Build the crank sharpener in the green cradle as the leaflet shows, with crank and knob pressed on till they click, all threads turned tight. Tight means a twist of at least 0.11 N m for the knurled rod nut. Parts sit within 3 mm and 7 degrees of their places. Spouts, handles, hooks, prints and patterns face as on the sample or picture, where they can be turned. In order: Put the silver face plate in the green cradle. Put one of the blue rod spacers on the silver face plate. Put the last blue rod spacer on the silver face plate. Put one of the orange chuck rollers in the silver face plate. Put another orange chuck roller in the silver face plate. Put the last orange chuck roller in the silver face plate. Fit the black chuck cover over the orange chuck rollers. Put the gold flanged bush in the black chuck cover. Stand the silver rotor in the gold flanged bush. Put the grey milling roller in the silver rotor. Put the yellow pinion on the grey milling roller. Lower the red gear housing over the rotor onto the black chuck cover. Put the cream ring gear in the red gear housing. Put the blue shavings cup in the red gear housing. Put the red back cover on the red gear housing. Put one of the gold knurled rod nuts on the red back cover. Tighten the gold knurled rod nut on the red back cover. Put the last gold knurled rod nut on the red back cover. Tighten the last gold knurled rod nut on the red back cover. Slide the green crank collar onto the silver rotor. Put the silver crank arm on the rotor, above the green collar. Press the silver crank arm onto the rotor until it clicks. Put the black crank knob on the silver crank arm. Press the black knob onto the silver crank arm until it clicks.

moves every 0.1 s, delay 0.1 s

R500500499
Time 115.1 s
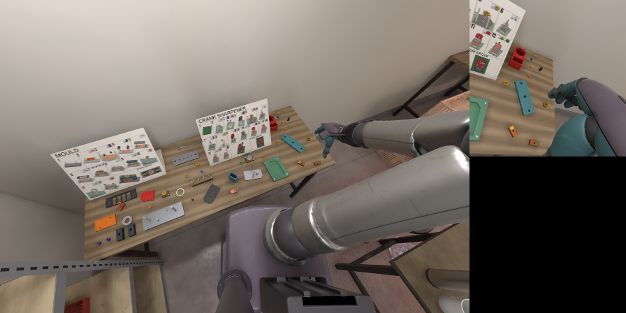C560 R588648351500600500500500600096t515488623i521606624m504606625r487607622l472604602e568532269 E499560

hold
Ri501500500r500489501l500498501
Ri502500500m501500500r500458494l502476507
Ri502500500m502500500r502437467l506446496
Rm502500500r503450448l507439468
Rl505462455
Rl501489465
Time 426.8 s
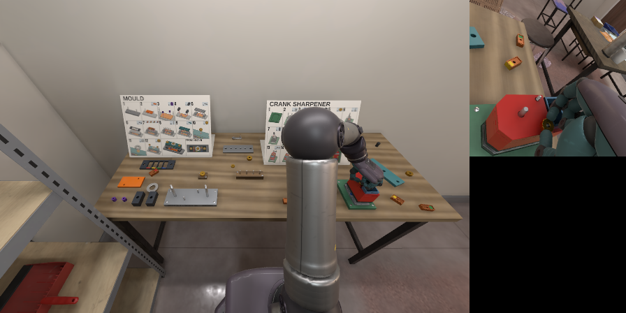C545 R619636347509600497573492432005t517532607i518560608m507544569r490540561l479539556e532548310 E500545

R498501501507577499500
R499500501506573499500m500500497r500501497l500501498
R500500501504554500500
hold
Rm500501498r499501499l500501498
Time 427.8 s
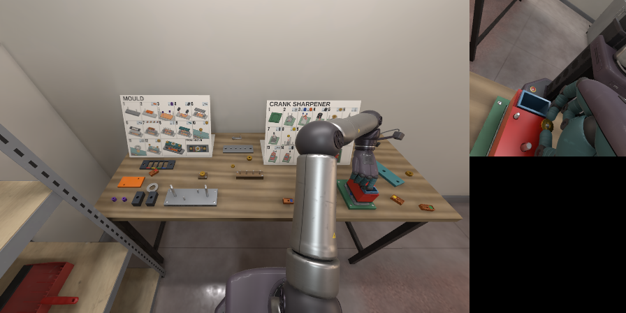C545 R618636347509600496482498402006t517532607i518560608m507545563r490542556l478541551e547566327 E500545

R501499499499477501500t500499500i500501500r500499501
R501499499497458501500t500496501i500503500
R500497498495442502500t500494501i500505500e466468474
R500497498494431502500t500496500
R500497498493426502500t500499499m500499503r500500502l500499501
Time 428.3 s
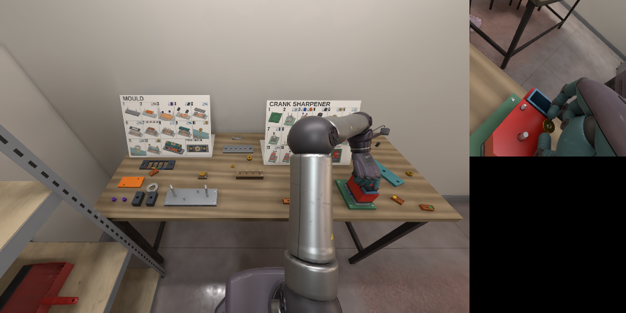C545 R618636347508600497526495404013t517527608i518565608m507545563r490541557l478541551e540560323 E500545

R500498498493424502500m500499506r500500504l500499503
R500500499493423502500r500499503l501498504
R500501499493423502500m500500506r500499506l501499505
R500502500494423502500m500500506
R500502500495429502500r500500504l500500503
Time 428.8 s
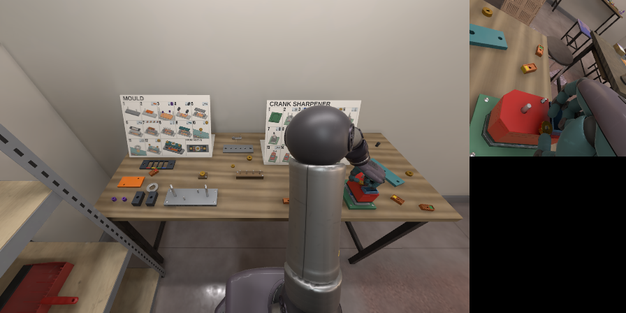C545 R619635347508600497596491472013t517527607i518566608m507544570r490540563l479539556e531544304 E500545

R500502500495435502500r500500502
R500500500496446501500l500500502
R500498499498463500500r500500501
R501497499
hold
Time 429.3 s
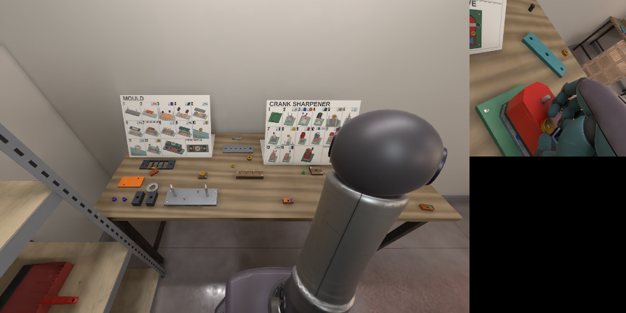C545 R619636347508600496589495546013t517527607i518566608m507544574r490540566l478539559e539535285 E500545

hold
hold
hold
R500500499501502500500t500505500i500494500
R500500499501505500500
R500500499501512499500i500494500
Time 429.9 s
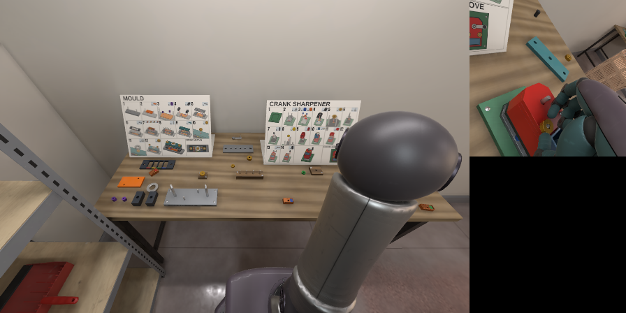C545 R619636347508600497587494548009t517529607i518563608m507544574r490540566l478539559e541534283 E500545

R500500499502521499500t500498499i500499499
R499500499503538499500t501501499i501496498r500500499e478511531
R499500499504555498500t501505497i501494496m500500497r500500497l501500498
R499499499506568498500t501508497i502492496
R499498499506574497500m500500497r500500497l501501497
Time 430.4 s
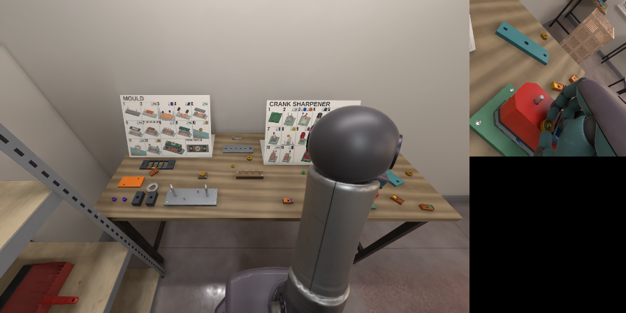C545 R619636347508600497599493507006t517531606i518560607m507544572r490540564l479539558e535537292 E500545

R498498500506577497500t501508497i501491496m500500497r500500497
R498499500506577497500i501491496m500500497r500500497l500500498e507543561
R498500501506577498500m500500497r500500497l500500498
R498500500507577498500m500500497r500500497l500500498
R499501501507577498500
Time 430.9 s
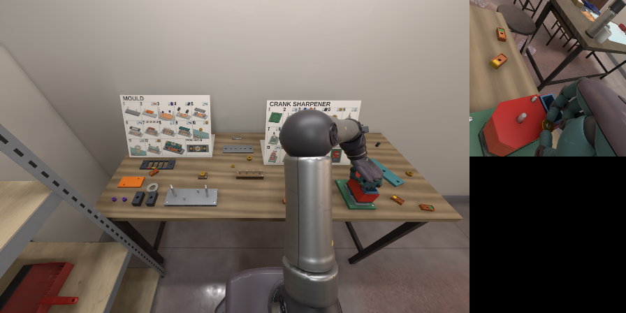C545 R619636347509600497557493418005t517532607i518560608m507544568r490540560l479540554e532551314 E500545

R499501501506573499500m500500497r500501497l500501498
R500500501504554500500
hold
R500500500502513501500m500501498r500501499l500501499
hold
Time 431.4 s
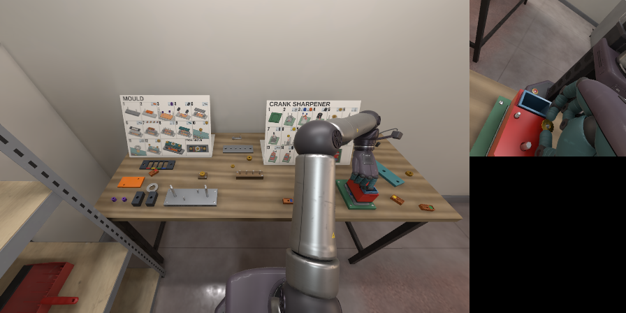C545 R618636347509600496484498401005t517532607i518560608m507544564r490541557l478541552e545565326 E500545

hold
Rr499501499l500500499
R501500500500498500500t501506497i501493497
R501499499499489501500t500502499i500498499r500501500l501500500
R501499499498477501500t500499500i500501500r501499501l500500501
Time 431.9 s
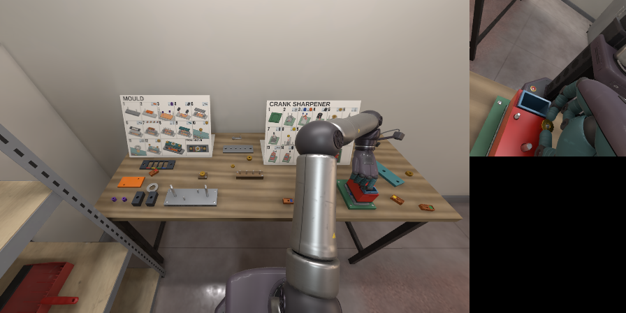C545 R618636347509600497483498402006t517532607i518560608m507545563r490542556l478542551e546565327 E500545

R501498498497458501500t500496501i500503500
R500498498496442502500t500494501i500505500
R500497498494431502500t500495500i500506499m500499505r500499502l501498503
R500498498493426502500t500499499i499504499m500499506r499499506l500499503e468457454
R501499499493424502500i499501500m500500506l501498505
